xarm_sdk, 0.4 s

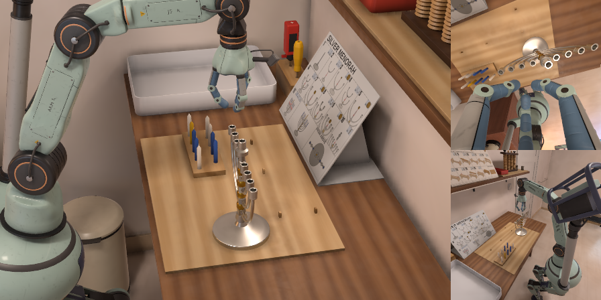R 425 -132 346, 0 0 -100, -77 -63 0, 22, tips 0 -20 146, 16 9 145, -16 9 145. Base. Camera 26 -1601 1201, 21 81 -54, 97 -25 0
arm.set_servo_cartesian([424.6, -132.0, 346.3, 179.9, -0.2, -50.8])
arm.set_gripper_position(131)
arm.move_thumb(0.0, -19.6, 145.5)
arm.move_index(16.2, 9.5, 145.1)
arm.move_middle(-16.2, 9.2, 145.3)
base.move(0.0, 0.0, 0.0)

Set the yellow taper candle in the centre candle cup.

arm.set_servo_cartesian([416.1, -38.3, 319.5, 180.2, -0.2, -47.0])
arm.set_gripper_position(155)
arm.move_thumb(0.0, -21.6, 146.5)
arm.move_index(18.2, 10.4, 146.1)
arm.move_middle(-18.2, 10.2, 146.3)
